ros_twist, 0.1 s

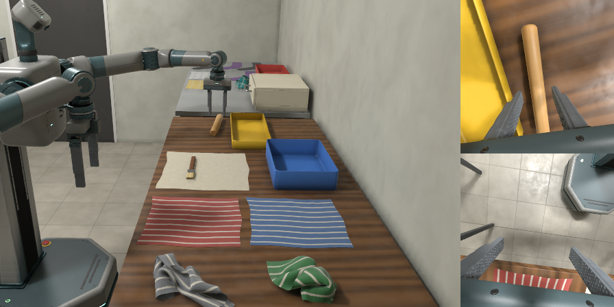R 378 -469 154, 0 0 -100, 0 100 0, 128. L 736 410 73, 0 0 -100, -100 9 0, 56. Base. Camera 753 -1606 676, 2 93 -37, 100 -2 2

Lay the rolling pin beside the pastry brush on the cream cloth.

right_twist: {linear: {x: 0.000, y: 0.000, z: 0.000}, angular: {x: 0.00, y: 0.00, z: 0.00}}
right_gripper: {position: 0.128}
left_twist: {linear: {x: 0.002, y: -0.002, z: -0.118}, angular: {x: 0.00, y: 0.00, z: 0.00}}
left_gripper: {position: 0.056}
cmd_vel: {linear: {x: 0.000, y: 0.000}, angular: {z: 0.00}}
